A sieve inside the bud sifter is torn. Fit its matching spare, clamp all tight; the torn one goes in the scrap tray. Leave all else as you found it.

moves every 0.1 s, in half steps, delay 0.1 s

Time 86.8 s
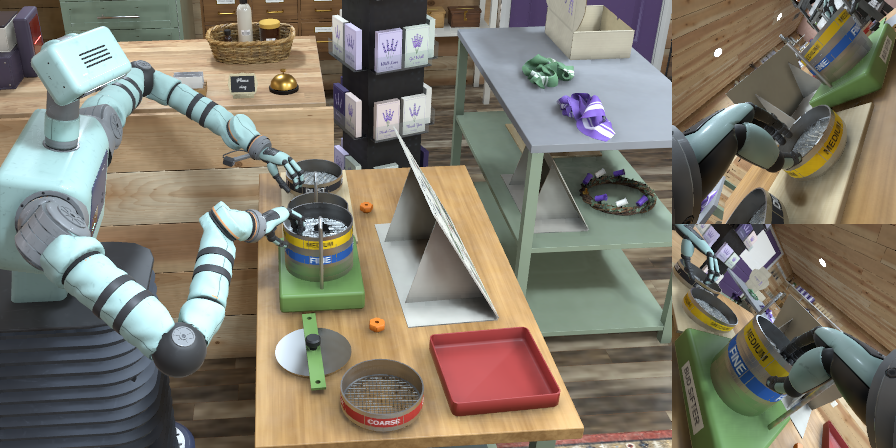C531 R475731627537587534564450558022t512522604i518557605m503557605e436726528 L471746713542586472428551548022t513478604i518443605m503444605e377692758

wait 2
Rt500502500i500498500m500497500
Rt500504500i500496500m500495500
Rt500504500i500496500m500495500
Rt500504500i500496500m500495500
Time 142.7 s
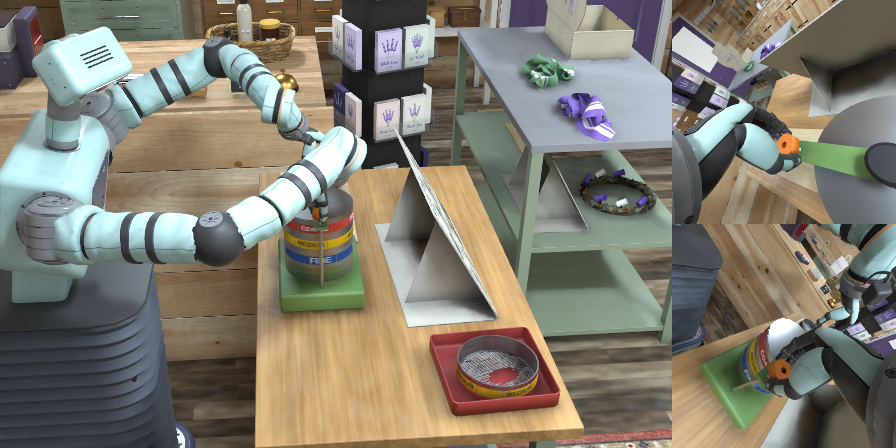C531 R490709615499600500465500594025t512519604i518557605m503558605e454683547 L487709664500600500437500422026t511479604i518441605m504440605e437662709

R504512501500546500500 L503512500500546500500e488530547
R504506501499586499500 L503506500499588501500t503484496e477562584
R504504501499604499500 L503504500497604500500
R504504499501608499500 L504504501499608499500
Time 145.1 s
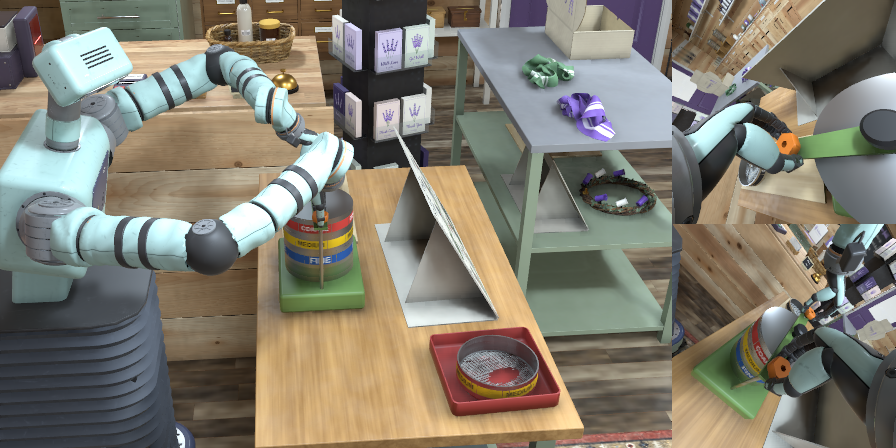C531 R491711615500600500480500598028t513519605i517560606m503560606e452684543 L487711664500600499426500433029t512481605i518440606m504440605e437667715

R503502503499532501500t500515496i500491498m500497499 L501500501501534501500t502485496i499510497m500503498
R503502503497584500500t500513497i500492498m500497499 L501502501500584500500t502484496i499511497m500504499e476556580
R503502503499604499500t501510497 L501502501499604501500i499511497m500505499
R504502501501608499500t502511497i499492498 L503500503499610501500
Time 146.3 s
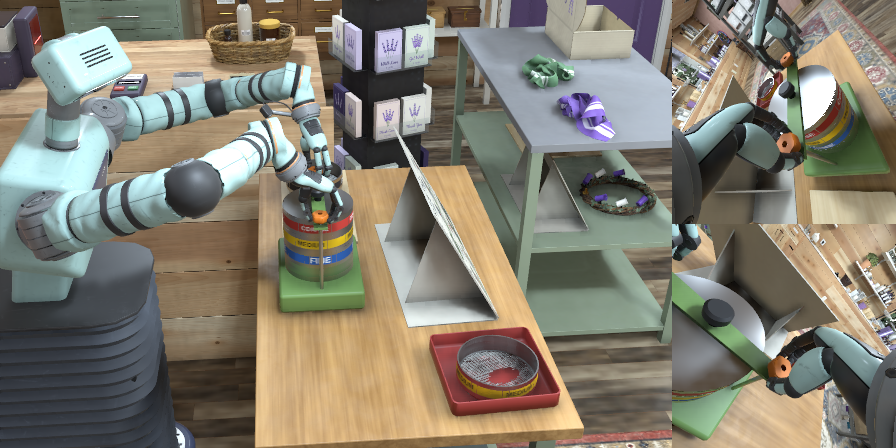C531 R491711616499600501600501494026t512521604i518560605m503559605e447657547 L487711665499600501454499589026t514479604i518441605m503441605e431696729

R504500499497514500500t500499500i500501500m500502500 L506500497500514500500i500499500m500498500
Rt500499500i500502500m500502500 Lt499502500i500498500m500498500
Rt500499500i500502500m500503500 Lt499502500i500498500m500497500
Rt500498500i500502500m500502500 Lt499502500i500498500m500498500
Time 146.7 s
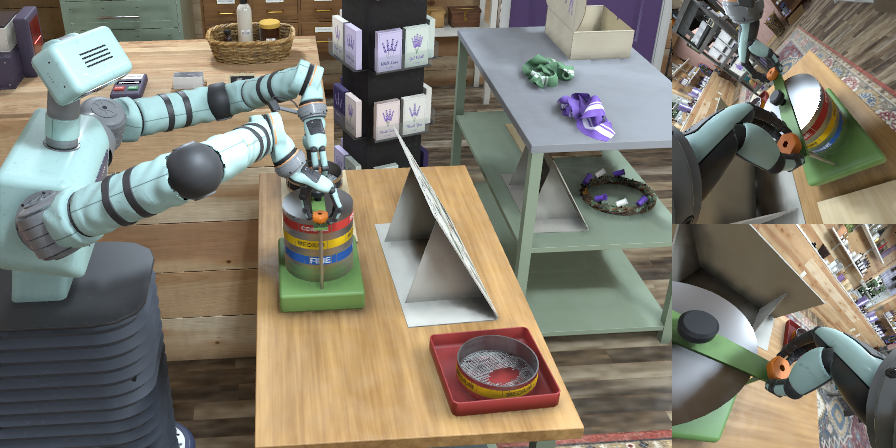C531 R491711615500600500597500477030t512518604i518562605m503561605e447654551 L487711665500600500469500595030t515482605i519439606m503439605e432696727

Rm500501500 Lm500499500
R504504501500492500500t500498500 L504502499500492500500t500502500
R503504500501454501500t501498500 L504502499500454500500t499501500
R503504500500412503500m500501500 L503502500500414500500t499501500i499499500m500499500
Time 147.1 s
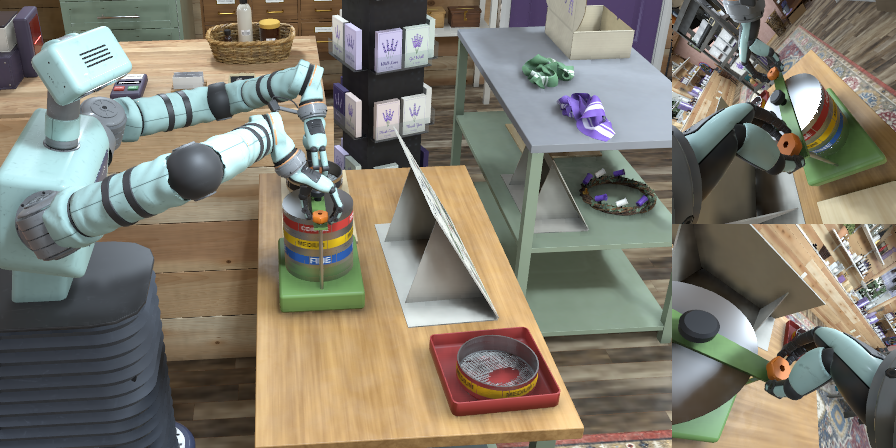C531 R491711616500600500598500480034t512517604i518563605m503563605e447655551 L487711665500600500467500594034t514484605i519437606m503437605e432696728

R503502497500394500500 L503502497500396500500
R504502496501390499500m500501501 L504502496500392500500e485450519
R506504497501390501500 L504502499500392500500
R507504498501390501500 L506502500499392499500m501500500
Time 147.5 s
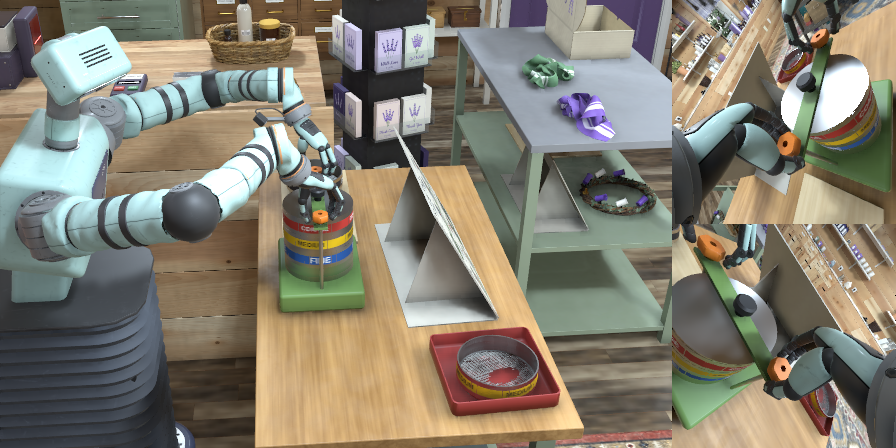C531 R490711616500600499586501551035t512515604i518563605m503564605e446667535 L487711665499600501412499547036t513484605i518437606m503436605e428689732

R506502500501392501500 L506502500499392499500
R506502500501392501500t500502500i500497500m500497500 L504500499500392500500t500497500i500503500m500502500
R506502500501390501500t500505500i500495500m500494500 L504500499501390501500t500495500i500506500m500504500
R504502501501396501500i500495500 L503500500501396501500t500495500m500504500
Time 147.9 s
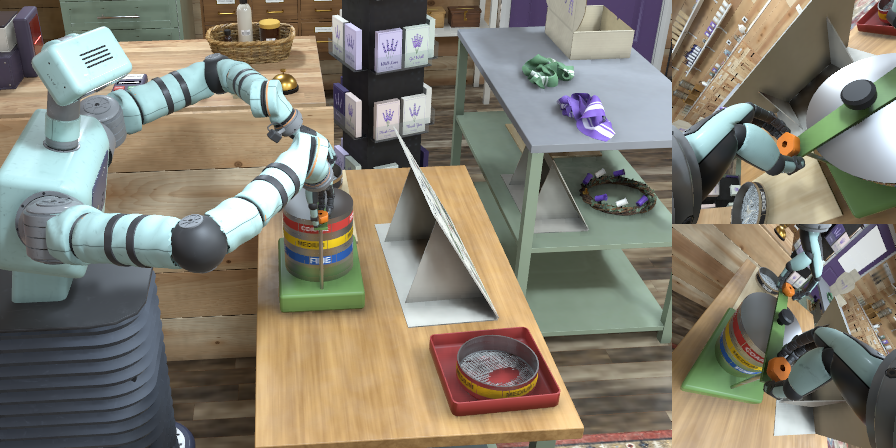C531 R491711615500600499520501598035t512516604i518563605m503563606e449679535 L487711664500600499406500467035t513484605i518437606m504437605e434676723

R506502503501428501500t500504500i500499500m500496500 L504498501503430500500i500501500m500504501
Ri500497499m501499499 Lt500496499i500504499m500501500
R501502501500534500500t501508498i499492498m501497498 L501502499501532501500t501489497i500507498m500501499
R501502501500584500500t501514496i499488497m500496498 L501502499500584503500t502483495i499511497m500503498
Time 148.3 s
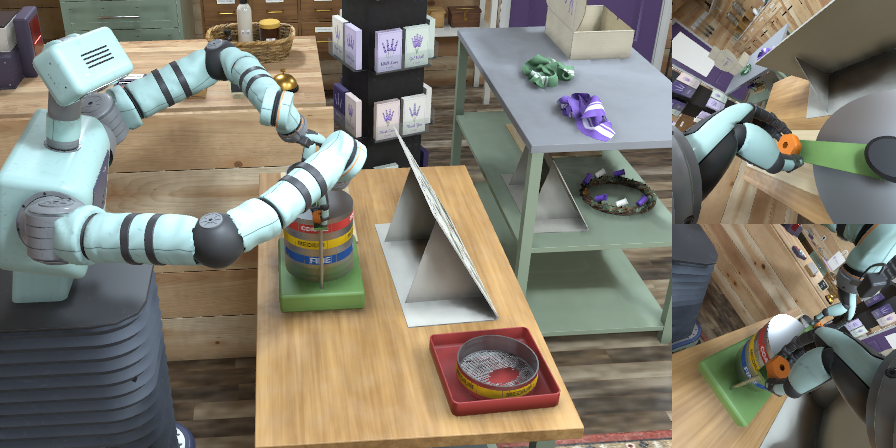C531 R491711615500600500468500595028t513519604i518561606m503559606e453683546 L488711665500600500434500424029t513481605i518441606m503440606e437664711

R503502500500604500500t502515496 L503502500499606501500m500504498e468576591
R504502501500610500500i500489498m500494499 L504502501499610499500i499512497m500506498
R504500501501610499500 L504502501499610499500t500485496i500512497
R503500500503610500500 L504502501500610500500
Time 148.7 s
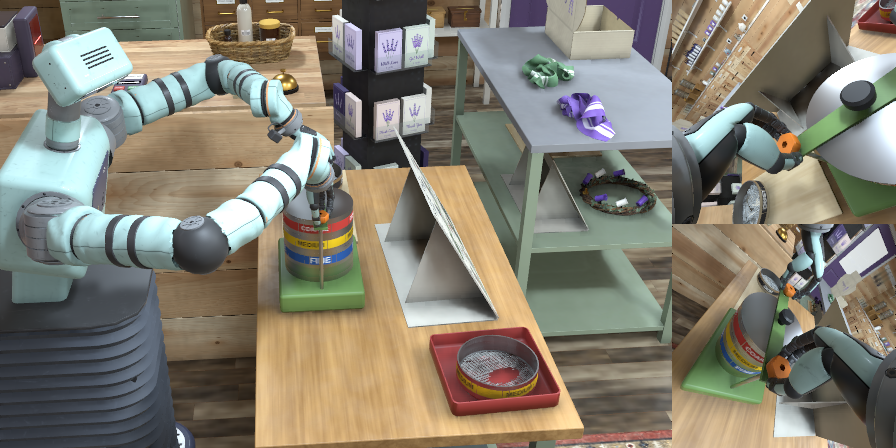C531 R491711615500600498539502592025t512520604i518559605m503558605e448677534 L487711664499600500401499486026t514479604i517441605m503440605e432680726

R501502501503608500500t503515496i499489497e483418517 L504502501500608500500m501504499
R503502503501608499500 L506502503497610500500
R504502501500610500500 L507500501497610500500e501538499
R504500501499604499500t502511498i499492498m500497499 L506500500497602500500t499488497i500508498m500503499
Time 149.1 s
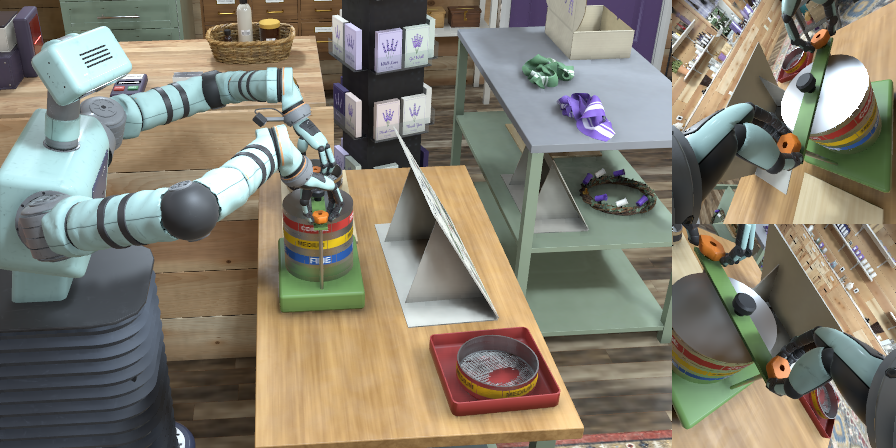C531 R491711615499600500594501534025t512520604i518559605m503558605e446662538 L487711665499600501423499564026t514479604i518441605m504441605e428692732

R504500501499572499500t501504500i500497500m500499500 L507500498497572500500t500496500i500503500m500501500
R503500500500528497500t500499500i500501500m500501500 L507500498t500501500i500499500m500499500
R503502500500468500500i500502500m500502500 L506502497501468501500t499501500i500499500m500498500
R503502500500416500500t501499500i500502500m500502500 L504502499501416501500t499501500i500498500m500498500
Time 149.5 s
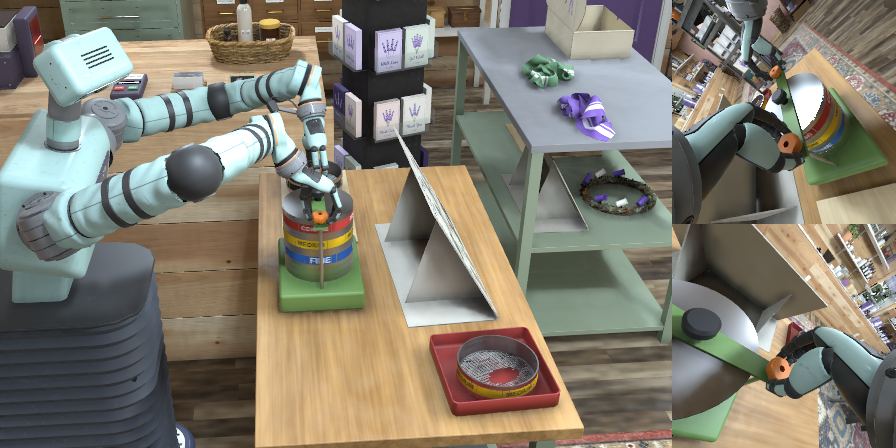C531 R491711615500600500598500482028t511519604i518560606m503559606e446654550 L487711665500600499465500594028t515481605i518440606m504440605e432696728

R501504499500396500500t500498500i500502500m500502500 L503500497500396500500t499502500i499498500m500497500
R503504497501392501500t500497500i500503500m500503500 L503502497499392499500i499498500m500498500e483452517
R504504499501390501500t500498500 L504502499499392499500m500499500
R506504500501390501500m500502500 L506502500500392500500t500502500
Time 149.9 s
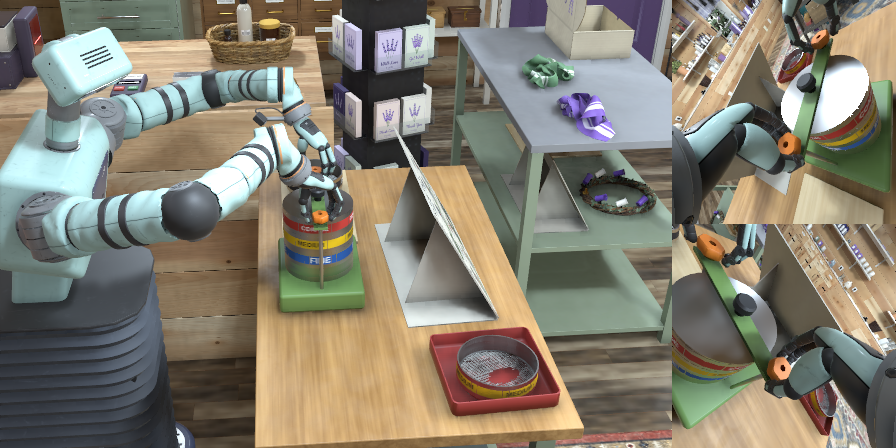C531 R491711615499600499586501551033t512517604i518563606m503562606e446666536 L487711665499600501412499547033t514483605i518438606m504437605e428689733

R506504500501392501500 L506504500500392500500t499502500
R507502501501392501500t501503500i500497500m500496500 L506502500500392500500t499496500i500504500m500502501
R507502501501390501500t501505500i500494500m500494500 L506500500501390501500t499494500i500506500m500504501
R504502501503396503500t501505500 L504500499501396501500m500505500
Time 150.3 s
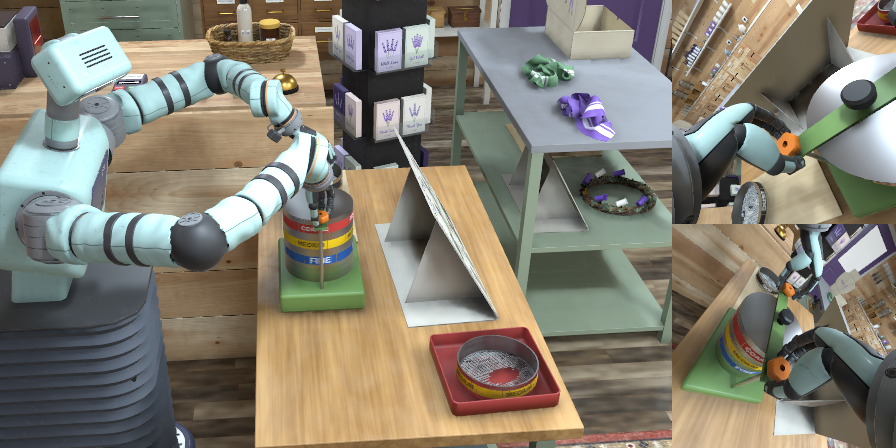C531 R491711615500600498520502598034t512516604i518563605m503562606e449678536 L487711664500600499406499467034t513484605i517438606m504438605e434676723

R504504501503428503500t501502499i499498499m500499499 L504500501503430500500t500497499i500503499m500501499
Rt501507498i499495498m501498498 Lt502491498i500506498m500501499
R503502503499534499500t500513497i499491498m501496498 L501500499501532501500t503485496i500508497m500503498
R503500503499586499500t500514497i500490498m501495499 L501502499500584500500t502491498i500505499m500501500
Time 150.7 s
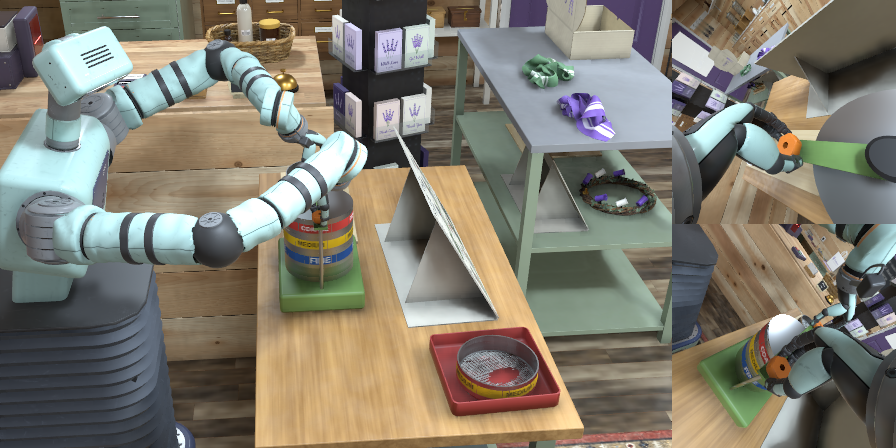C531 R491711615499600500468499595028t513520604i518561605m503559605e453683546 L488711665500600500434500424028t512481605i518441605m504440605e437665711

R501500501500606500500t501514497i500490498m500495499e462450421 L503502500500604500500t501491498i499506499m500501500e469574587
R504502501500608500500t501515497i499490498 L504502501500608500500t500490497i499508498m500503499
R504502501503608500500 L504502501499610501500t500488497i499510498
R503502500503610500500t502515496 L504502501499610501500t500487497m500504499
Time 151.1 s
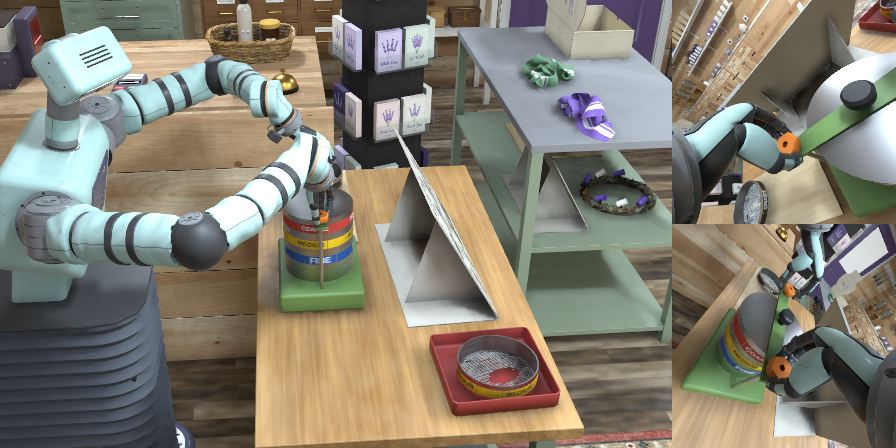C531 R491711615500600498539502592026t512520604i518559605m503558605e448675534 L487711664500600501401500486027t514480604i517440605m503440605e432680726

R503502500501608499500 L506502500497608500500t500486497i500511498
R504502501501608499500 L506502500497608500500t500485496i500512497m501505499
R504502501500608500500 L506502500499608501500t500484496
R506502500499602499500t502511497i500492498m500496499 L506502500499602501500t499488497i499508498m500503499e515526481
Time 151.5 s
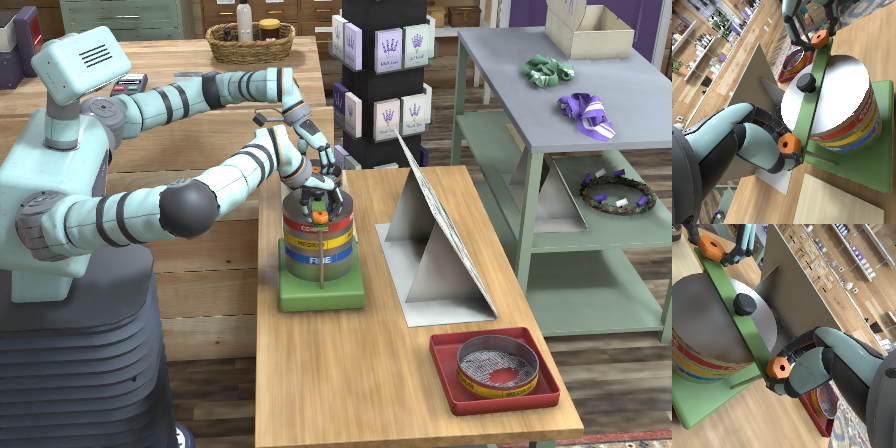C531 R491711615499600500594501533026t512521604i518559605m503559605e446662538 L487711665500600501423500564026t514480604i518441605m503441605e428692732

R506500500499572499500t501504500i500497500m500499500 L506500500497572500500t500496499i500503499m500501499
R506500500499536499500t499500500i500501500m500501500 L506500497499536501500t500501500i500499500m500499500
R504500499500514500500t500499500i500502500m500502500 L506500497501514501500t499502500i500499500m500499500
Ri500503500m500503500 Lt499502500i500499500m500498500
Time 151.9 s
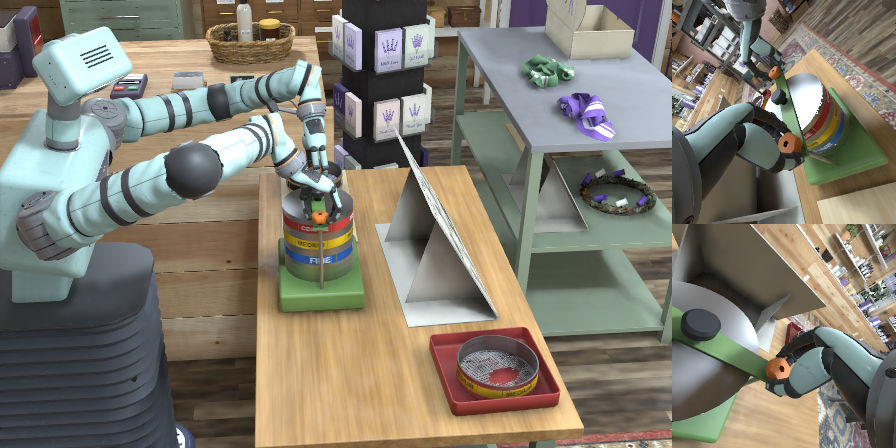C531 R491711615500600500598500479028t511518605i518559606m503559605e446653551 L487711665500600500468500595028t515481604i518440605m503441605e432697727

R503504500499500501500t501499500i500503500m500503500 Lt499502500i500498500m500497500
Rt501498500m500503500 Lt499503500i500497500m500497500
hold
R503502500500492500500 L504504499499492501500
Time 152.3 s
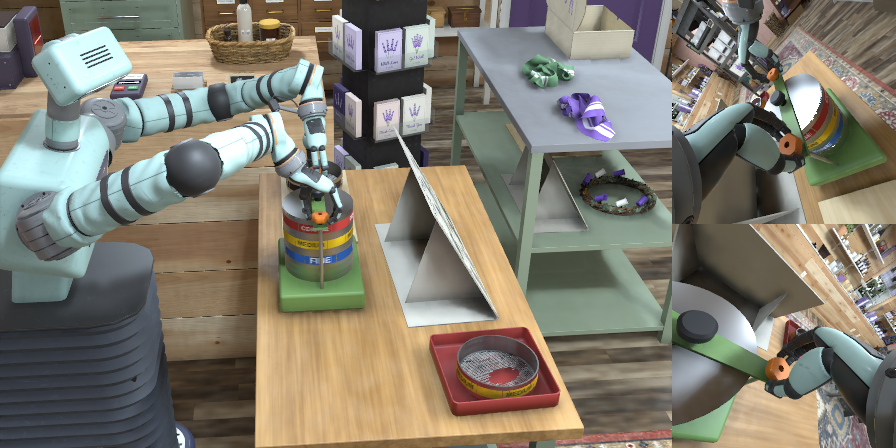C531 R491711615500600500597500478033t512517605i518563605m503562605e446653552 L487711665500600500469500595033t514483605i518438605m503438605e432696727

R503502500500454500500 L504504499500454500500
R503504500500412503500i499500500e490532418 L504502499500412500500t499500500
R501504499501394501500 L501502496500396500500
R503502497503392500500 L501502496500394500500
